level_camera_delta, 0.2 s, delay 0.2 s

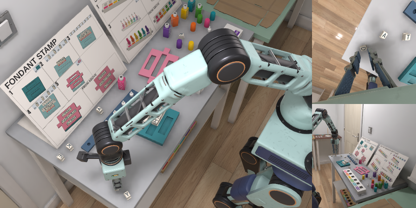R -122 1092 423, 0 100 0, -23 0 97, 26. Base. Camera 1156, 0 84 54, 100 0 0

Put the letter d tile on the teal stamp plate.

R499524500500501500500 B500500500
